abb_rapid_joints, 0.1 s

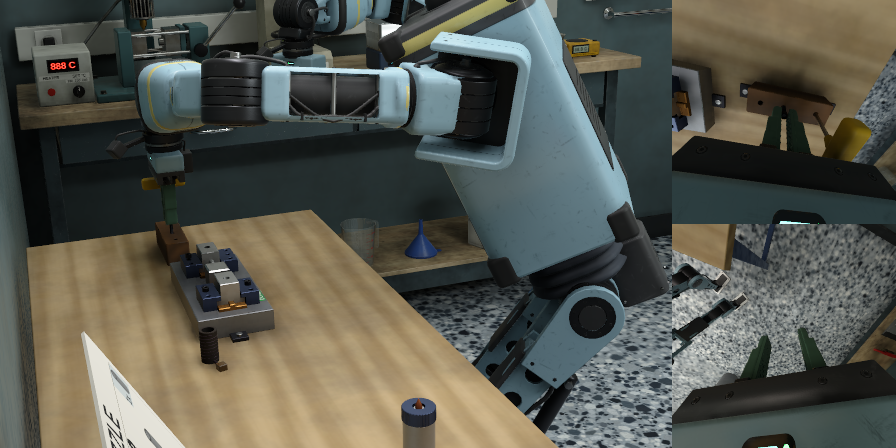R joints 136 55 -101 117 -77 90 -5, 442 -257 165, 0 -1 -100, 91 -42 0, 39. L joints 124 30 -106 84 -81 79 83, 572 173 72, 1 0 -100, 51 -86 0, 9. Torso joints 415. Base. Camera -73 1671 587, 21 -92 -32, -98 -21 -4
T_ROB_R: MoveAbsJ [136.4,55.1,-101.3,116.7,-77.2,90.1,-4.7], vmax, fine, tool0;
T_ROB_R: g_MoveTo 38.7;
T_ROB_L: MoveAbsJ [124.4,30.0,-106.1,84.0,-81.4,78.9,82.6], vmax, fine, tool0;
T_ROB_L: g_MoveTo 9.0;
Set_torso [414.7];
Set_base [0.0,0.0,0.0];

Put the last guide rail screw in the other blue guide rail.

T_ROB_R: MoveAbsJ [136.4,55.1,-101.3,116.7,-77.2,90.2,-4.6], vmax, fine, tool0;
T_ROB_L: MoveAbsJ [126.9,32.8,-105.3,87.7,-80.4,81.0,83.4], vmax, fine, tool0;
T_ROB_L: g_MoveTo 0.0;
Set_base [0.0,0.1,0.0];
